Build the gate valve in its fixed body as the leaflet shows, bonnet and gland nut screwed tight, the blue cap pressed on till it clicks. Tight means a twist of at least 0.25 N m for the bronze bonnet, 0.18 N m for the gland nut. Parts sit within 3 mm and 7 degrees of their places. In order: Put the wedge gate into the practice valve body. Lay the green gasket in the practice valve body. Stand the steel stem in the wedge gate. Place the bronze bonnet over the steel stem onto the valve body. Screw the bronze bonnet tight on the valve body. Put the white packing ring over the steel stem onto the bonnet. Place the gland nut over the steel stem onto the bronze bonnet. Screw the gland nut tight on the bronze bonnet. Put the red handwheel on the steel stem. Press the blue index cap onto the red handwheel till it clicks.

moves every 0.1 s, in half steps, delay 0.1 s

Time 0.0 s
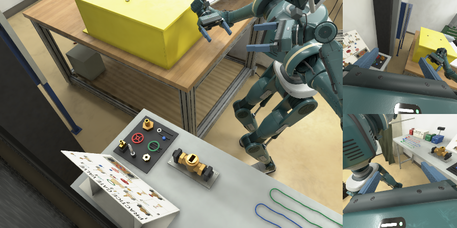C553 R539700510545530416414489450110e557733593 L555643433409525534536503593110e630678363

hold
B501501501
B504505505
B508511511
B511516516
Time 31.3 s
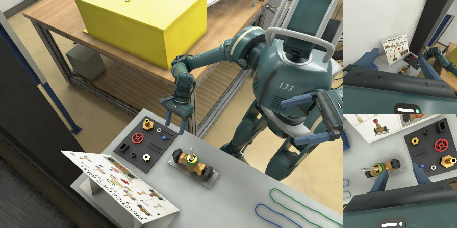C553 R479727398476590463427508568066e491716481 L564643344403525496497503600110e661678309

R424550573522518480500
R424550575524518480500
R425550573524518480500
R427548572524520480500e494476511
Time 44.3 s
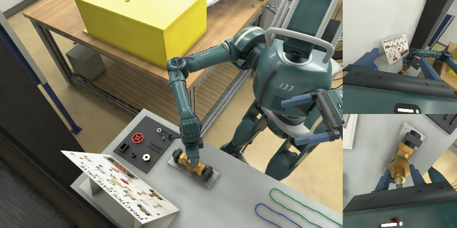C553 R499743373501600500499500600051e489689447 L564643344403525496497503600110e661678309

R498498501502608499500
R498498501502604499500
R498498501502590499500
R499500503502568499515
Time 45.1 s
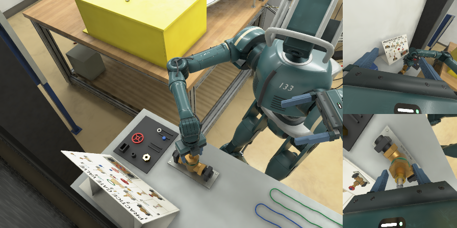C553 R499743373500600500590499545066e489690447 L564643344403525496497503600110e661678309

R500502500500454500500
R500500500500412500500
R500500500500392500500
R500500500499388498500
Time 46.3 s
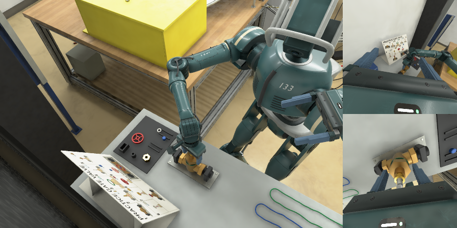C553 R499743373501600501416500555066e489689447 L564643344403525496497503600110e661678309

R500500500498388501500
R500500500498388501500
R500500500500386500500
R500500500499386498500
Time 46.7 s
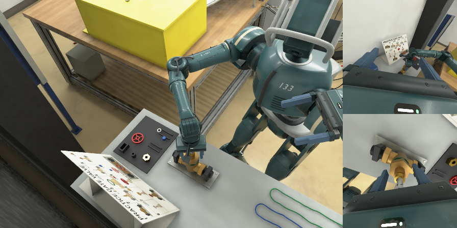C553 R499743373500600501401500485066e489688447 L564643344403525496497503600110e661678309

R500500500499388498500
R500500500500388500500
R500500500498386501500
R500500500498386501500
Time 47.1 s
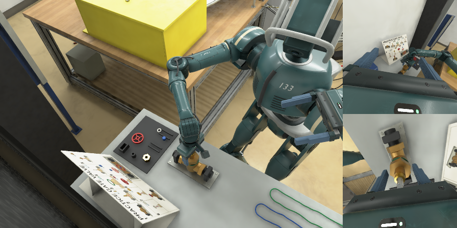C553 R499743373501600501445501417066e489688447 L564643344403525496497503600110e661678309

R500500500500388500500
R500500500500388500500
R500500500499386498500
R500500500499390498500
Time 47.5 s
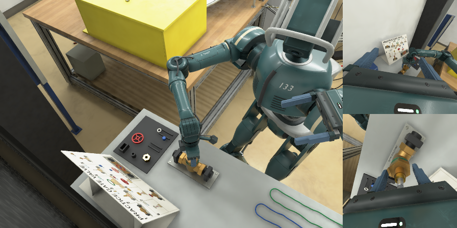C553 R499743373500600500525500403066e489688447 L564643344403525496497503600110e661678309

R500500500500408500500
R500500500500432500500
R500500500500462500500
hold
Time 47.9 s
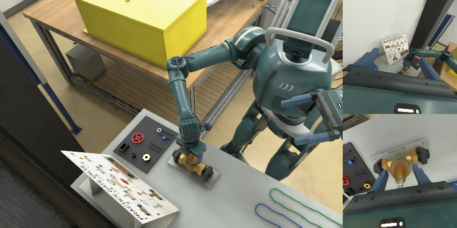C553 R499743373501600501582499443066e489688447 L564643344403525496497503600110e661678309

hold
R500500500500500500475
hold
hold
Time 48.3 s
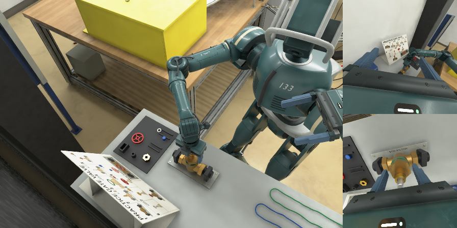C553 R499743373501600501583499445061e489688447 L564643344403525496497503600110e661678309

hold
hold
hold
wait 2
R498500501500546500500
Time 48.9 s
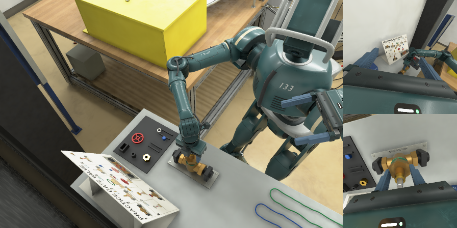C553 R499743373501600501583499445051e489688447 L564643344403525496497503600110e661678309

R498500501501594502500
R498500501501612502500
R498500501503614501500e500494500
R498500501503614501500
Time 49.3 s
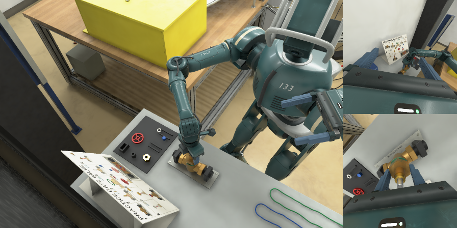C553 R499743373501600500544500410051e489688447 L564643344403525496497503600110e661678309

R498500501503614501500
R498500501503614501500
R498500501502612499500
R498500501504612499500
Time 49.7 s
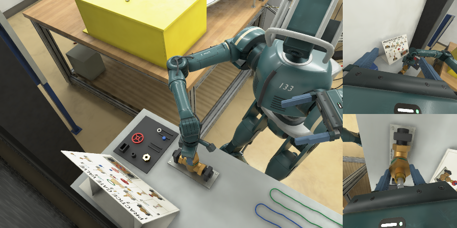C553 R499743373501600499453500412051e488688447 L564643344403525496497503600110e661678309

R498500501504614499500
R498500501504614499500
R498500501504614499500
R499500503503614497500
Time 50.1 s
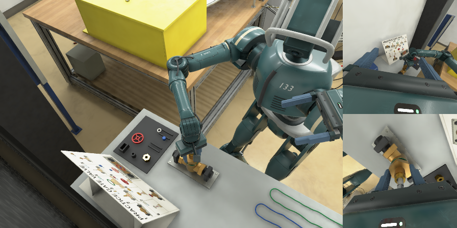C553 R499743373500600499406500466051e488688447 L564643344403525496497503600110e661678309

R499500503503614497500
R499500503501614497500
R500500500501614497500
R500500500501612497500
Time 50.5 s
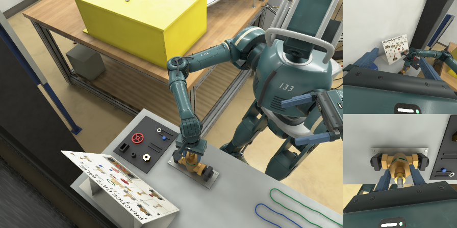C553 R499743373500600500412499547051e489688447 L564643344403525496497503600110e661678309

R500500500501612497500
R500500500499614498500
R500500500499614498500
R500500500499614498500
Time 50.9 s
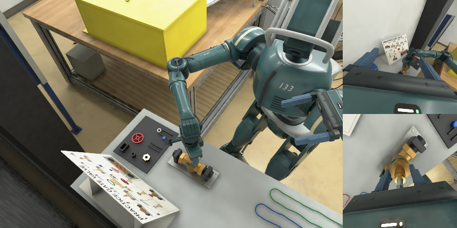C553 R499743373500600501475499597051e489689447 L564643344403525496497503600110e661678309

R500500500500614500500
R500500500500612500500
R500500500500610500500
R500500500500592500500
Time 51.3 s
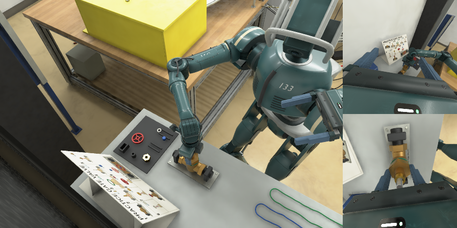C553 R499743373500600501555499583051e489690447 L564643344403525496497503600110e661678309

R500500500500568500515
R500500500500538500500
hold
hold
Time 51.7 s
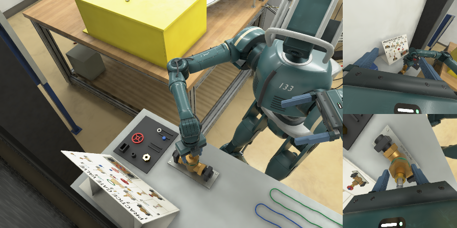C553 R499743373501600501589499545065e489690447 L564643344403525496497503600110e661678309

R500500500500492500500
R500500500500454500500
R500500500500412500500
R500500500500390500500
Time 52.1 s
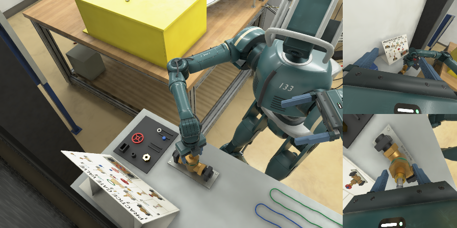C553 R499743373501600501583499556066e489690447 L564643344403525496497503600110e661678309

R500500500499388498500
R500500500499388498500
R500500500498386501500
R500500500498386501500
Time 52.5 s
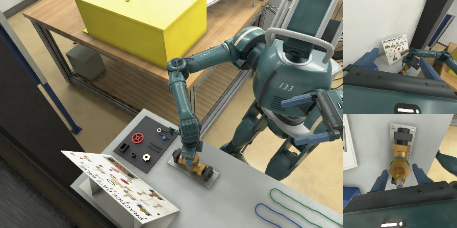C553 R499743373501600501506499600066e489690447 L564643344403525496497503600110e661678309

R500500500500386500500
R500500500500388500500
R500500500500388500500
R500500500498386501500
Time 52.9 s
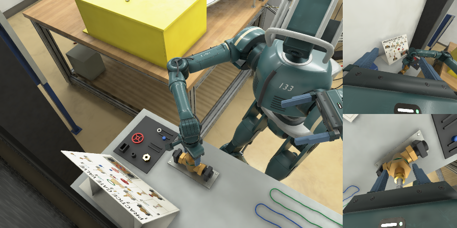C553 R499743373501600501438500578066e489689447 L564643344403525496497503600110e661678309

R500500500497386499500
R500500500499388498500
R500500500500388500500
R500500500500386500500
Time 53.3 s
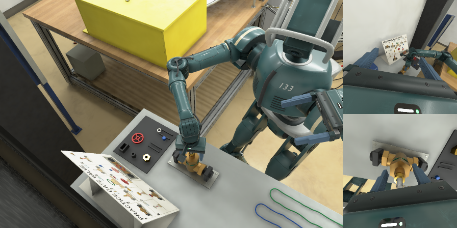C553 R499743373501600501400501506066e489689447 L564643344403525496497503600110e661678309

R500500500500386500500
R500500500500388500500
R500500500497388499500
R500500500497386499500
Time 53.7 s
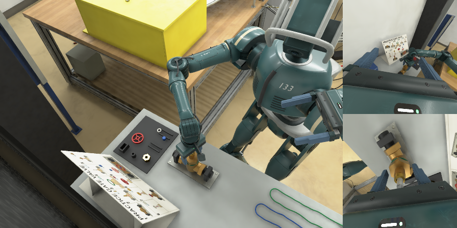C553 R499743373500600501436501423066e489689447 L564643344403525496497503600110e661678309

R500500500500386500500
R500500500500386500500
R500500500500388500500
R500500500500388500500
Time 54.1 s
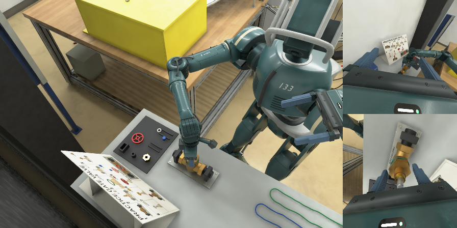C553 R499743373501600501514500401066e489688447 L564643344403525496497503600110e661678309

R500500500500390500500
R500500500499408498500
R500500500499432498500
R500500500500462500500
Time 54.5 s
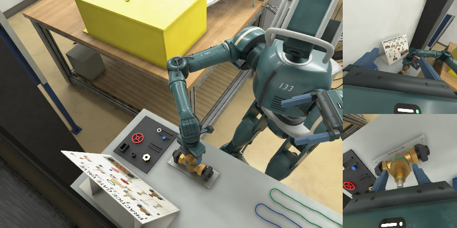C553 R499743373501600501576500436066e489688447 L564643344403525496497503600110e661678309

hold
hold
R500500500500500500475
hold
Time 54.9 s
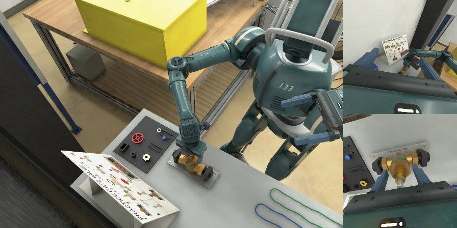C553 R499743373501600501583500444066e489688447 L564643344403525496497503600110e661678309

hold
hold
hold
hold
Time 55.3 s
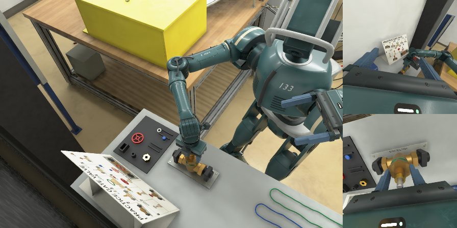C553 R499743373501600501583500445051e489688447 L564643344403525496497503600110e661678309

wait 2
R498500501500546500500
R498500501500594500500e499494503
R498500501500612500500
R498500501501612502500
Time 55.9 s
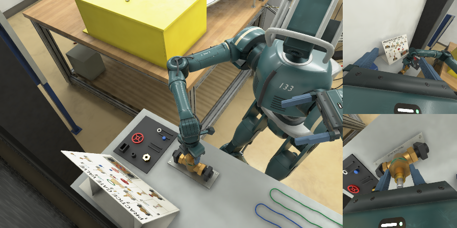C553 R499743373501600500543500410051e489688447 L564643344403525496497503600110e661678309

R498500501503614501500
R498500501503614501500
R498500501503614501500
R498500501502614499500
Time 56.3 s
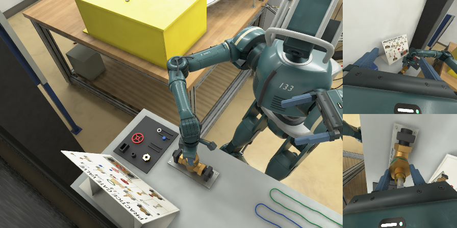C553 R499743373501600500472500404051e489688447 L564643344403525496497503600110e661678309

R498500501502612499500
R498500501502612499500
R498500501504614499500
R498500501504614499500
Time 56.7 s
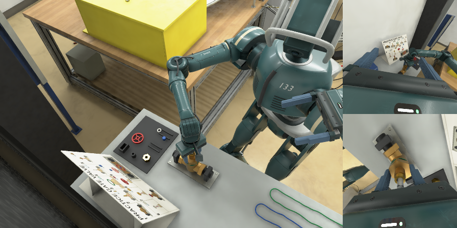C553 R499744373500600500406500466051e488688447 L564643344403525496497503600110e661678309

R499500503504614499500
R499500503501614497500
R499500503501614497500
R499500503501612497500
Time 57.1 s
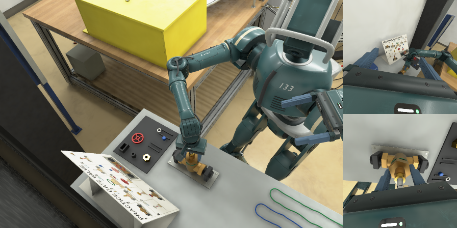C553 R499744373500600500412500547051e489689447 L564643344403525496497503600110e661678309

R500500500501612497500
R500500500501614497500
R500500500501614497500
R500500500499614498500
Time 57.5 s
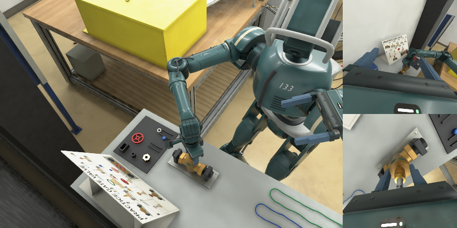C553 R499744373500600501475499597051e489689447 L564643344403525496497503600110e661678309

R500500500499612498500
R500500500500612500500
R500500500500614500500
R500500500500610500500e499494503
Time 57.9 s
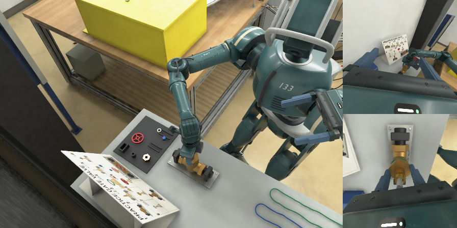C553 R499744373500600501546499589051e489690447 L564643344403525496497503600110e661678309

R500500500500592500500
R500500500500570500515
R500500500500538500500
hold
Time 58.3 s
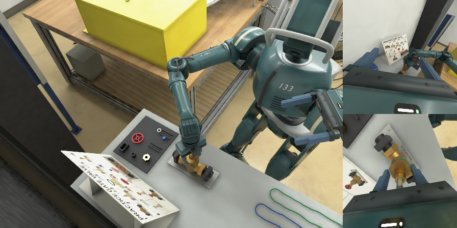C553 R499744373501600500589499546061e489689447 L564643344403525496497503600110e661677309

R500500500500502500500
R500500500500492500500
R500500500500454500500
R500500500500412500500
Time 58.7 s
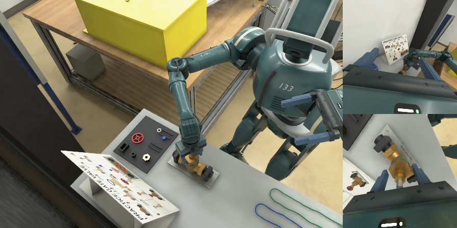C553 R499744373501600500583499556066e489689447 L564643344403525496497503600110e661678309

R500500500500390500500
R500500500500386500500
R500500500500388500500
R500500500499388498500
